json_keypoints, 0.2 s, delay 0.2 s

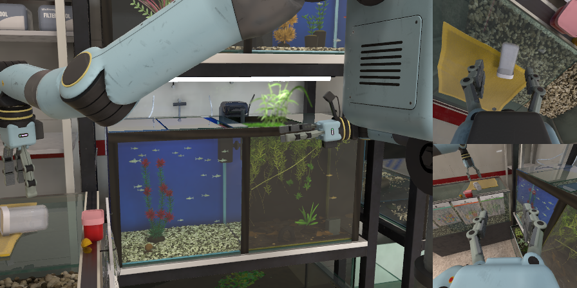R 616 4 163, 22 97 -12, 97 -22 -4, 68. L 490 653 98, 11 -1 -99, -89 -44 -10, 78. Camera -473 493 351, 95 -26 -18, -26 -97 0
{"right": {"points": [589.5, -112.3, 177.8, 572.9, 13.7, 164.7, 658.6, -6.1, 161.4]}, "left": {"points": [476.7, 653.7, 217.3, 446.1, 631.4, 93.3, 533.5, 674.7, 102.7]}}

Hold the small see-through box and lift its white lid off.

{"right": {"points": [589.4, -112.2, 177.8, 572.9, 13.9, 164.7, 658.6, -5.9, 161.4]}, "left": {"points": [468.2, 668.9, 211.1, 436.7, 652.7, 86.4, 528.8, 684.4, 97.5]}}
